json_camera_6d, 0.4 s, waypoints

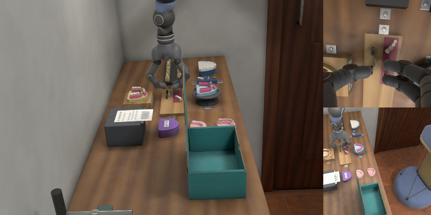R 29 -73 1473, 8 89 44, 100 -6 -7, 20, tips 0 -22 159, 15 20 160, -15 21 160. Base. Camera 634, -8 -89 -44
{"arm": {"position": [0.029, -0.073, 1.473], "rotation": [0.037, -0.445, 0.895, 0.996, -0.056, -0.069], "gripper": 0.020, "thumb": [0.000, -0.022, 0.159], "index": [0.015, 0.020, 0.160], "middle": [-0.015, 0.021, 0.160]}, "base": [0.000, 0.000, 0.000]}

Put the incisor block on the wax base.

{"arm": {"position": [0.026, -0.069, 1.479], "rotation": [0.035, -0.445, 0.895, 0.996, -0.055, -0.066], "gripper": 0.020, "thumb": [0.000, -0.022, 0.159], "index": [0.015, 0.020, 0.160], "middle": [-0.015, 0.020, 0.160]}, "base": [0.000, 0.000, 0.000]}
